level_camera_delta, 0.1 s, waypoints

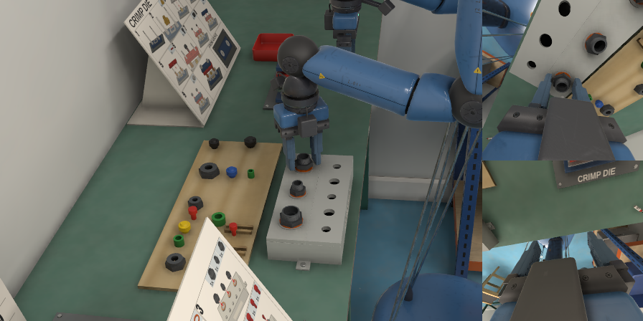R 175 727 1461, 0 100 0, 21 0 98, 94. L 56 795 1179, 0 100 0, -97 0 -26, 42. Base. Camera 857, -5 55 83, 100 8 0

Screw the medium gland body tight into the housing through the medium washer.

R500501500 L500500500500501500460 B500500500
